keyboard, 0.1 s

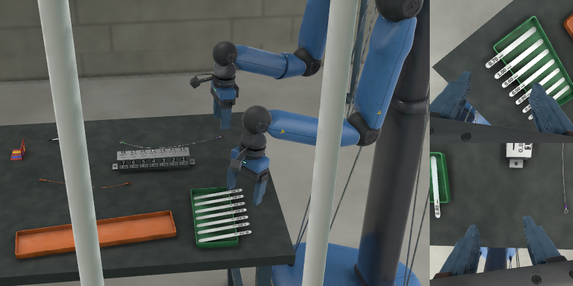R 21 1064 1769, -4 100 -3, -31 1 95, 59. L 79 1082 1422, -12 99 -3, -75 -7 65, 80. Base. Camera 1242, 0 55 84, 100 0 0

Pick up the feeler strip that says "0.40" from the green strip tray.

R> d1 f1 w1 x40 L> f7 w22 k1 e6 j1 x40
